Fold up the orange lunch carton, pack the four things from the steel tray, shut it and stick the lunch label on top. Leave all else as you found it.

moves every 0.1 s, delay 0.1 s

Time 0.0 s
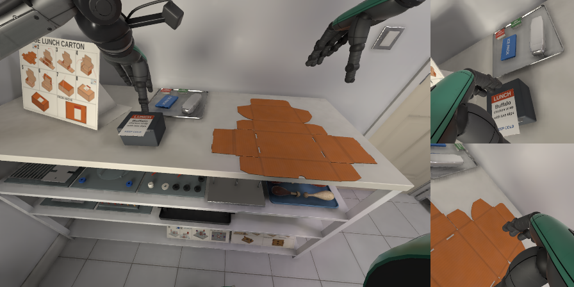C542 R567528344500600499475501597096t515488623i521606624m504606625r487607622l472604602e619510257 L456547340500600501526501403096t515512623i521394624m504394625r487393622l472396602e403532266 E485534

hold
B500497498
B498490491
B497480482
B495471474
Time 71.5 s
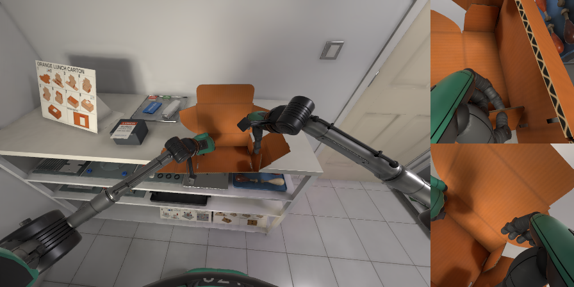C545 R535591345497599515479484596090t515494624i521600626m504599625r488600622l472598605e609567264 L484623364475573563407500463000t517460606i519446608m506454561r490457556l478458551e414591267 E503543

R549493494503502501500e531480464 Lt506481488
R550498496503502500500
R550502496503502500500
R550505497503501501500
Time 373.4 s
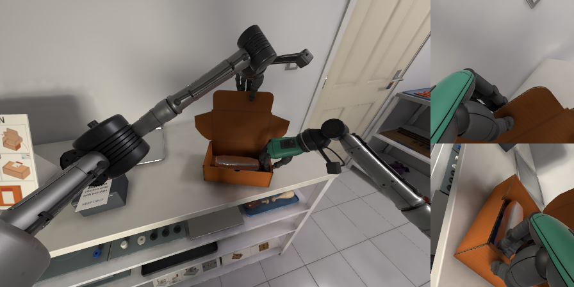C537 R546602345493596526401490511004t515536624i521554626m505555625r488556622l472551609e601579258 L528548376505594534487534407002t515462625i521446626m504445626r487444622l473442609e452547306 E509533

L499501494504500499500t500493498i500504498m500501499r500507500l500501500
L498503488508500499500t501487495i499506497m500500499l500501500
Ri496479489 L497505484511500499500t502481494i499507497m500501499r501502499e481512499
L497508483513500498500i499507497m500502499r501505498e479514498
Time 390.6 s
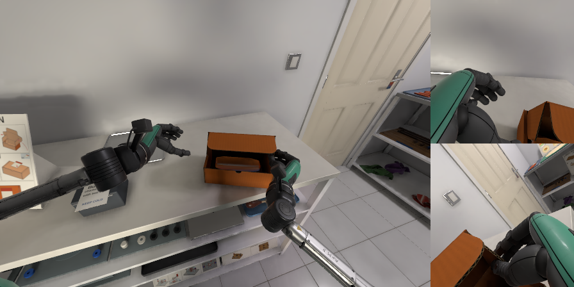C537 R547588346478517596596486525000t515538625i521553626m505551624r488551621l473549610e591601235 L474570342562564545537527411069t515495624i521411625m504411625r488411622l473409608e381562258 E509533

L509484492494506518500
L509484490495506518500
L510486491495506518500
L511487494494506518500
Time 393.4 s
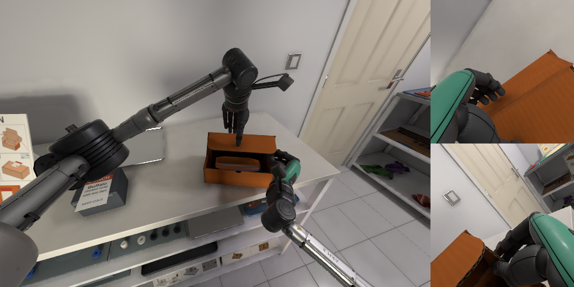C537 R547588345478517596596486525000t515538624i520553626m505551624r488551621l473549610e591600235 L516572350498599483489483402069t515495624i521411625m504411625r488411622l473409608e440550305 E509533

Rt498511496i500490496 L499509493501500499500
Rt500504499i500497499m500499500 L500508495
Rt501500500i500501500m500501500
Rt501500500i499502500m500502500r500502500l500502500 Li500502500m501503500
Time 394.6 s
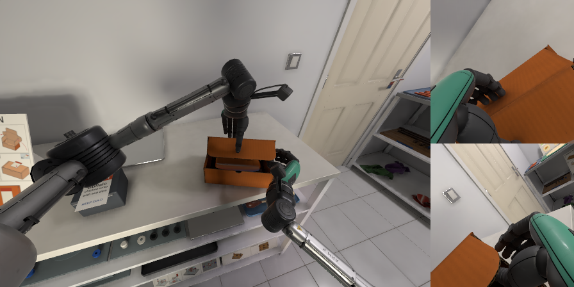C537 R547589346477519596596486526018t515530624i521564626m505562625r488563622l473563610e591600234 L516575348499599485489485402069t515495624i521412626m504411626r488411622l473409608e438552304 E509533

R514492463500495500500t500489500i500510500m500512500r500510500l500513500e532485469 Lm500502500
R523490466501489500500r500509500e548468465 Li500499499
R530489479501484500500m500505500e552456464
R532489490499481499500e546450465
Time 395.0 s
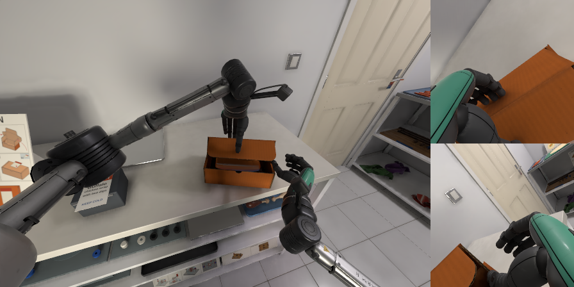C537 R554586334467518593592486536038t515520624i521573626m504574625r487574622l472576610e609589220 L516576348499599485489485402069t515495624i521411625m504411626r488411622l473409608e438552304 E509533

R531489496497481498500t500499500i500501500r500501500e537449470
R526490503492485496500t500494500i500506500m500506500r500506500l500506500e529453484
R520492509488490494500t500488500i500512500m500512500r500512500l500512500e523457500
R515493514485494492500t500486500i500514500m500514500r500514500l500513499e516465513
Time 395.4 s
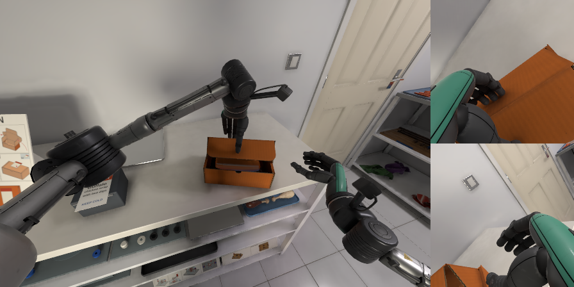C537 R565582333446527580580487558046t515516624i521577626m504578625r487578622l472581610e622569213 L516576348499599485489484402069t515495624i521411625m504411625r488411622l473409608e438552304 E509533

R512495517484497490500
R509496517483499490500
R508496517483500490500
R507497518483499490500
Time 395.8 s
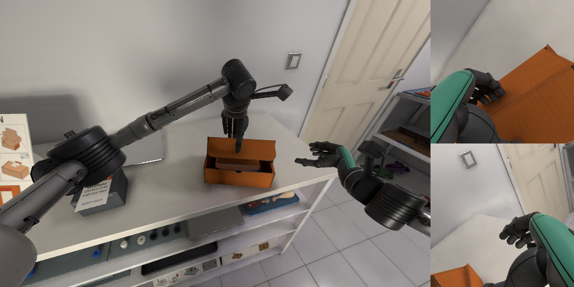C537 R569581338448549570576490564069t515505624i521589626m504589625r487590622l472591609e624563219 L516575348499599484489484402069t515495624i521411625m504411625r488411622l473409608e438552304 E509533

R507498518483499490500
R507499518483498490500 Lm500503499
R506499518484497489500
R504499518486493489500
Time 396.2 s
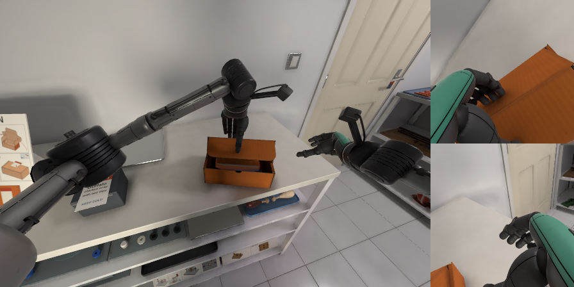C537 R573581347456574552573496568070t515504624i521589626m504589625r487590622l472591609e621565236 L516576348499599484489484402069t515495624i521411625m504411625r488411622l473409608e438552304 E509533

R502500517489489489500
R501502515492486490500 Lm500502500
R500503513495485491500
R499503511497483492500
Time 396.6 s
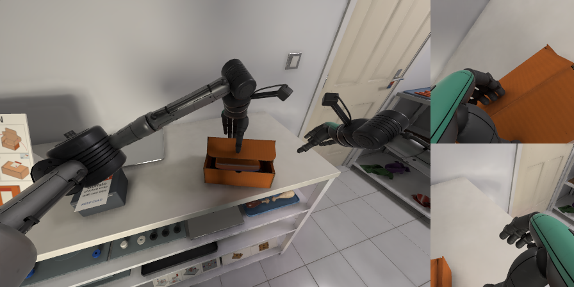C537 R574583353462587532560497580070t515504624i521589626m504589625r487590622l472591609e617565245 L516576348499599484489484402069t515495624i521411625m504411625r488411622l473409608e438552304 E509533

R498504510499482493500
R497504509500482494500 Lm500502500
R497504509500482495500 Lm500502501
R496504508500482495500
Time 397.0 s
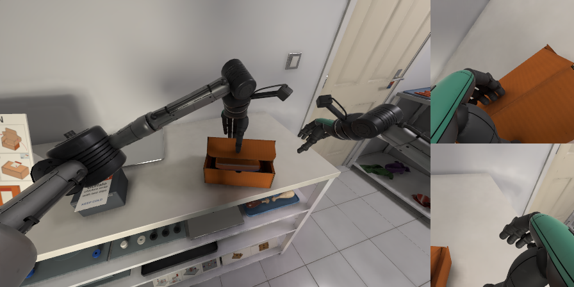C537 R573585357463591520536494593070t515504624i521589626m504589625r487590622l472591609e616564249 L516576348499599484489484402069t515495624i521411625m504411625r488411622l473409608e438552304 E509533

R496504508501481495500
R496505508501481495500
R496504508500482495500
R496504508500482495500
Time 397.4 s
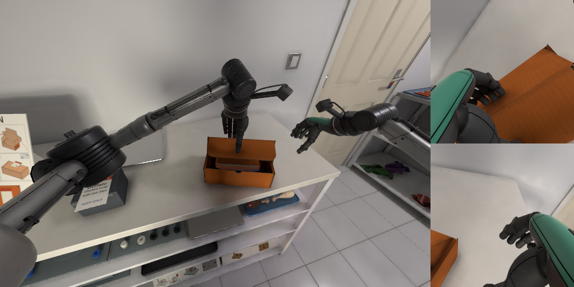C537 R571586360465593512512492599070t515504624i521589626m504589625r487590622l472591609e614564252 L516575348499599484489484402069t515495624i521411625m504411626r488411622l473409608e438552304 E509533

R496504508500482495500
R496505508501481495500
R496505508501481495500
R495505508500482495500
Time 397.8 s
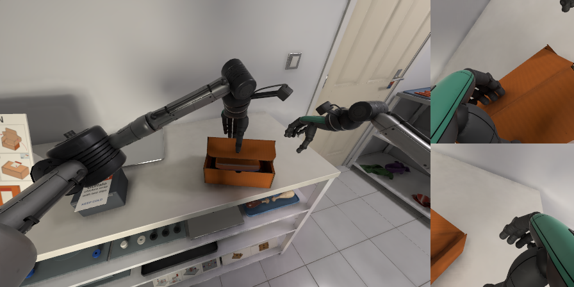C537 R570589363471596502480492598070t515504624i521589626m504589625r487590622l472591609e608564260 L516575348499599484489484402069t515495624i521411625m504411626r488411622l473409608e438552304 E509533

R495504508500482494500
R495505508500481494500 Lm500502500
R495505508500481495500
R494505508501482495500
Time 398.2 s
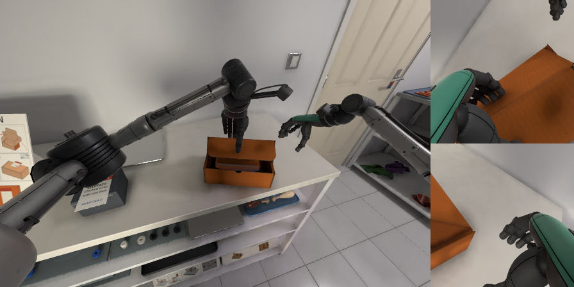C537 R568591366479598494453495588070t515504624i521589626m504589625r487590622l472591609e601562269 L516575348499599485489484402069t515495624i521411625m504411626r488411622l473409608e438552304 E509533

R492506508501482495500
R489509508500481495500
R484513508500482495500
R474519507500488496500
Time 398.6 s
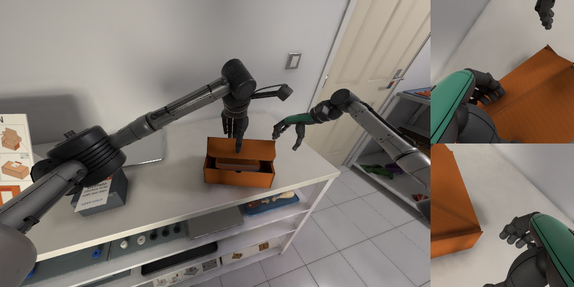C537 R564595370487599490431498572070t515504624i521589626m504589625r487590622l472591609e590558278 L516575348499599484489484402069t515495624i521411625m504411625r488411622l473409608e438552304 E509533

R466524504501495498500
R468522497
R477514492500500500500e503510495
R488506494500500500500
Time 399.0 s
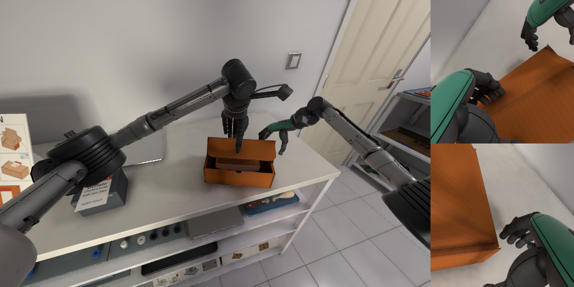C537 R552604370491599490425500566070t515504624i521589626m504589625r487590622l472591609e587562279 L516575348499599484489484402069t515495624i521411625m504411625r488411622l473409608e438552304 E509533

R496502498
Lm500502499
hold
L500501499500500500500
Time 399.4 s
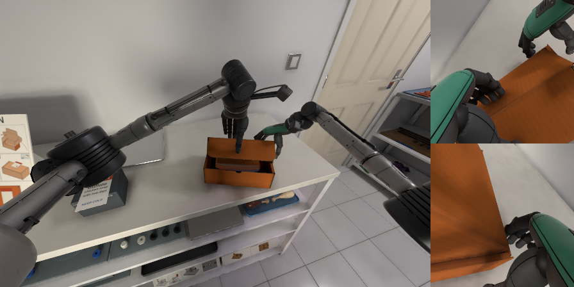C537 R550605369491599490425500566070t515504624i521589626m504589625r487590622l472591609e587563278 L516576348499599484489484402069t515495624i521411625m504411625r488411622l473409608e438552304 E509533

L499506497503500500500m500501500
L498512494506500500500t500499500i500502500r500503500l500502501
L498513495510499499500t500492501i500505501m500502501r500507500l500507501
L499511497512499498500i500505501
